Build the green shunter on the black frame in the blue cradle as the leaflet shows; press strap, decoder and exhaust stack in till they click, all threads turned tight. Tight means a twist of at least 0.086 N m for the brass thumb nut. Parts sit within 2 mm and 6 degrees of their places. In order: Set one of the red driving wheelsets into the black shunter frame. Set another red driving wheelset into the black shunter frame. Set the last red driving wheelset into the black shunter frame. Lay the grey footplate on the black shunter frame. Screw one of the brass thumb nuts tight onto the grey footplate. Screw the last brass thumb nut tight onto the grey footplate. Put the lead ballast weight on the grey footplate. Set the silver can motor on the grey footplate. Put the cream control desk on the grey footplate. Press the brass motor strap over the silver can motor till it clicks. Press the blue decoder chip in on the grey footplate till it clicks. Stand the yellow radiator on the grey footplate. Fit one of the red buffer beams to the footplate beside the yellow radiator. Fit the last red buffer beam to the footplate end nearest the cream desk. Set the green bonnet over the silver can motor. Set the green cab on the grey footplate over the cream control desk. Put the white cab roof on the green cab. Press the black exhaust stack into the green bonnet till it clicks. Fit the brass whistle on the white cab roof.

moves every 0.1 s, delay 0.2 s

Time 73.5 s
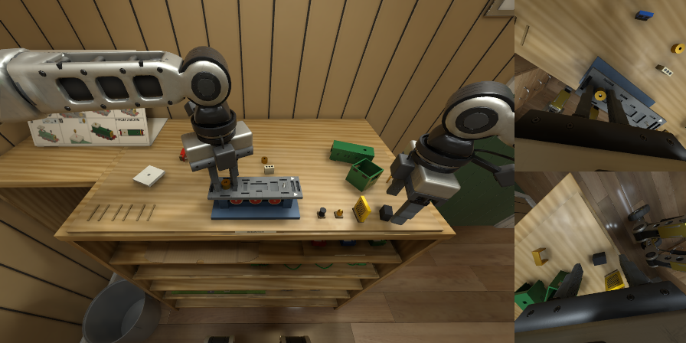C545 R574588309500600500467500406067e627530260 L485580315500600500591500542026e415524297 E500545

L500500500500544500500e500501500
L500500500500552500500
L500500500500556500497
L500500500500556500500e499501500
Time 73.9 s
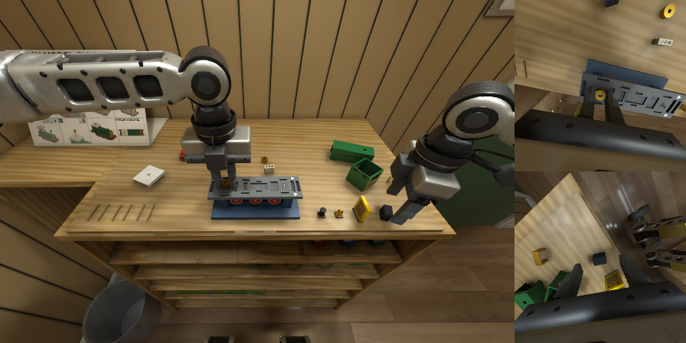C545 R574587309500600500467500406067e627529260 L485580315500600500598500481017e415525297 E500545

L500500500500556500500
L500500500500557500500
L500500500500557500500
L500500500500555500500
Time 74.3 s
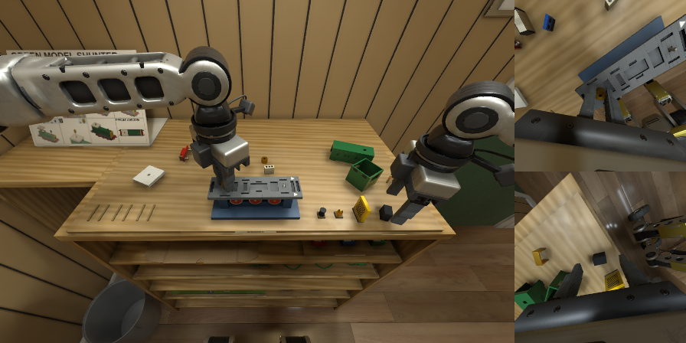C545 R574588309500600500467500406067e627530260 L485580315500600500551500414017e415526297 E500545

L500500500500548500500e500500500
L500500500500538500500
L500500500500522500500
hold
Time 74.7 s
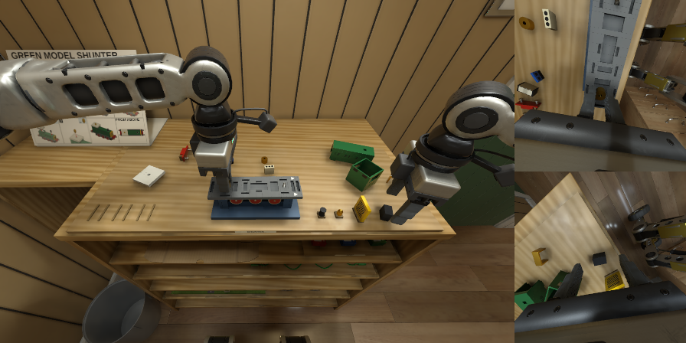C545 R574588309500600500467500406067e627530260 L485580315500600500482500402017e415527298 E500545

hold
hold
L500500500500512500493
L500500500500523500500
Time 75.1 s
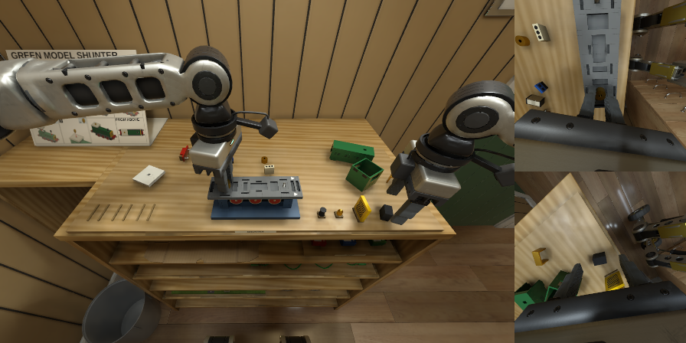C545 R574587309500600500467500406067e627530260 L485580315500600500475500403017e415527298 E500545

L500500500500527500500
L500500500500528500500
L500500500500528500500
L500500500500526500500e500499500
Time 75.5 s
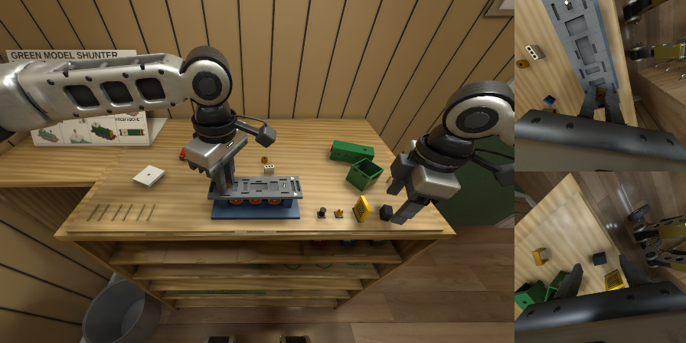C545 R574587309500600500467500406067e627529260 L485580315500600500441500419017e415528298 E500545

L500500500500519500500
L500500500500513499500
L500500500500510499500
L500500500500509500500
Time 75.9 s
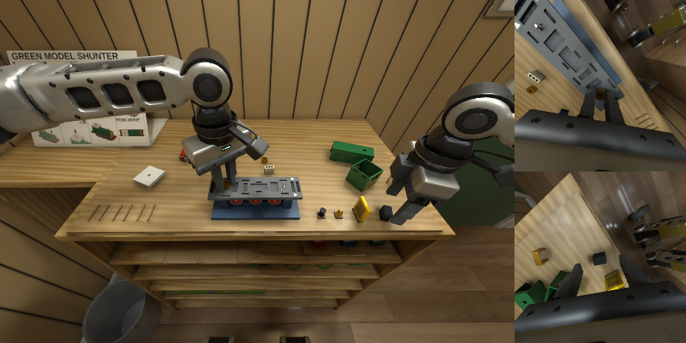C545 R574588309500600500467500406067e627530260 L485580315500600500419500441017e415529298 E500545

L500500500500509500500
L500500500500510500500
L500500500500517500500
L500500500500522500500
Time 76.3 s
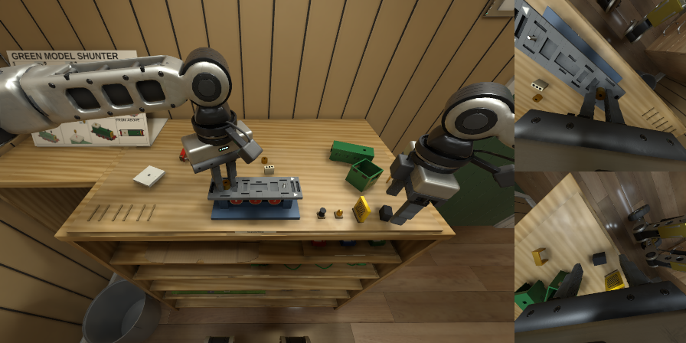C545 R574588309500600500467500406067e627530260 L485580315500600500412500453017e415529298 E500545

L500500500500519500500
L500500500500499500500
hold
hold
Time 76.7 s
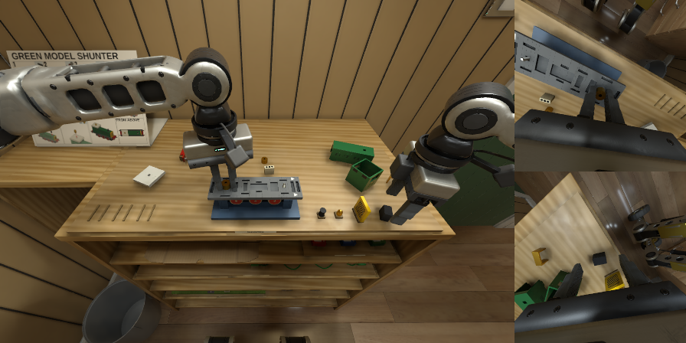C545 R574588309500600500467500406067e627530260 L485580315500600500404500471017e415530298 E500545

hold
hold
L500500500500508500500
L500500500500517500500
L500500500500521500500
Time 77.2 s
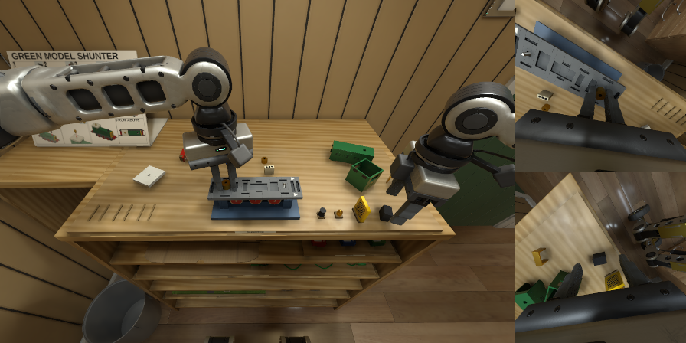C545 R574588309500600500467500406067e627530260 L485580315500600500404500472017e415530298 E500545

L500500500500520500500
L500500500500513500500
hold
hold
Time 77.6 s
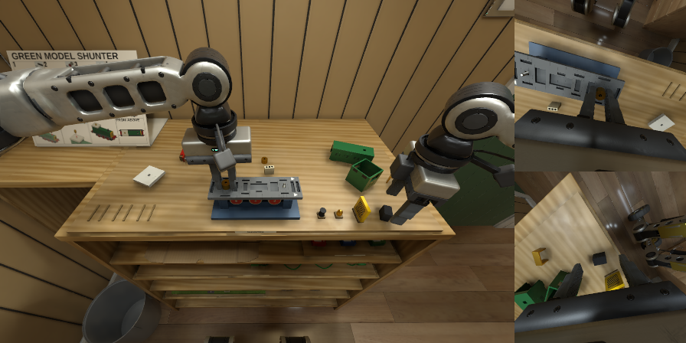C545 R574588309500600500467500406067e627530260 L485580316500600500400500497017e415530298 E500545

L500500499500501500516
hold
hold
hold
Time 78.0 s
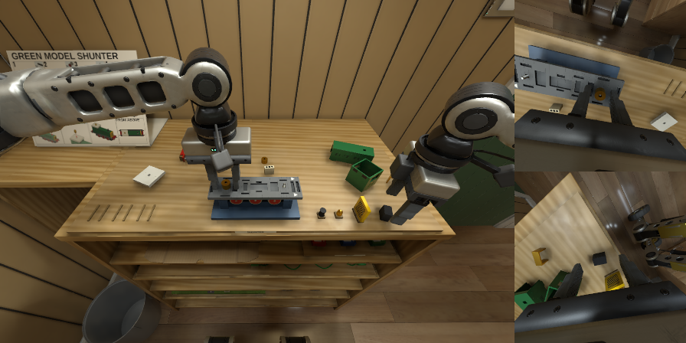C545 R574588309500600500467500406067e627530260 L485580315500600500400500498033e415530298 E500545

L500499501
L500493500
L500487501500499500500
L503484506500495500500
L507486513500489500500
L512495521500476500500e516493506
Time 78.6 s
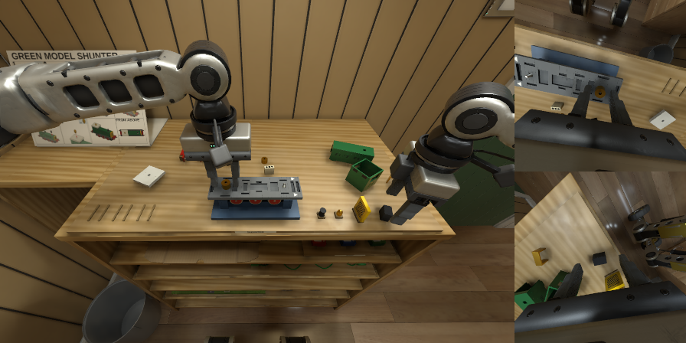C545 R574588309500600500467500406067e627530260 L485576316500600500400500497033e416528298 E500545

L515505527500463500500e522497508
L516511529500456500500e523501508
L515513527500454500500e522504507
L514514525500453500500e521505506
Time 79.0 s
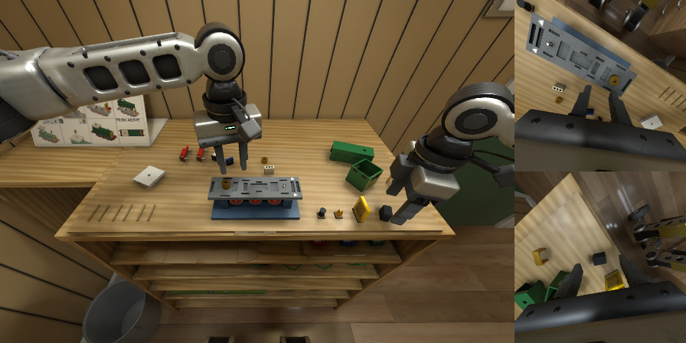C545 R574588309500600500467500406067e627530260 L491575326500600500410500456033e424527301 E500545

L513514524501453500500e520505505
L513514524501453500500e522507505
L514514524500453500500e524506504
L514515525500453500500
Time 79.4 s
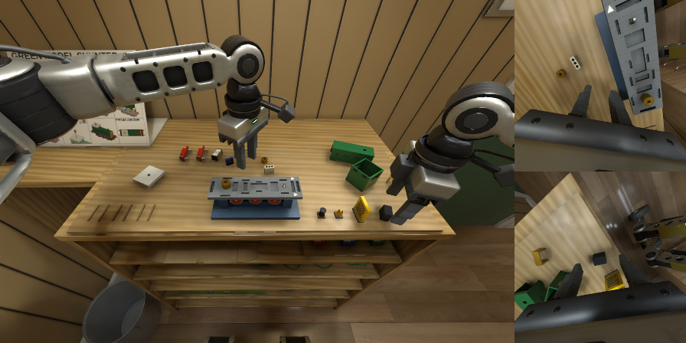C545 R574588309500600500467500406067e627530260 L497581337500600500461500408033e434529304 E500545

L514516526501454500500
L514515525501460500500
L513512523500468500500
L510508517500481500500
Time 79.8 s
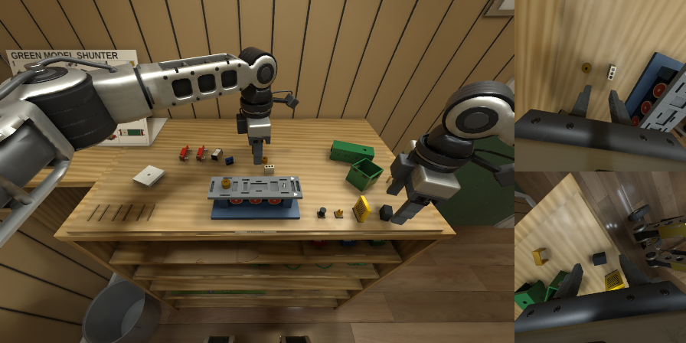C545 R574588309500600500467500406067e627529260 L503588348500600500529500404033e447533305 E500545

L506505511501492500500
L502502505
hold
hold
